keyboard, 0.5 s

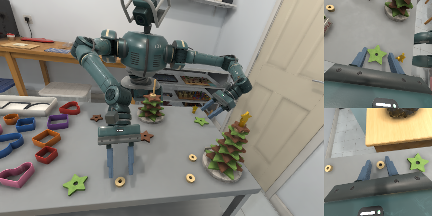R -57 358 258, 20 70 -68, -96 1 -28, 39. L 272 347 616, -69 70 -19, -27 0 96, 60. Base. Camera 1205, 7 50 86, 99 -15 0

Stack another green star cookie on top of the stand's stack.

L> d1 f9
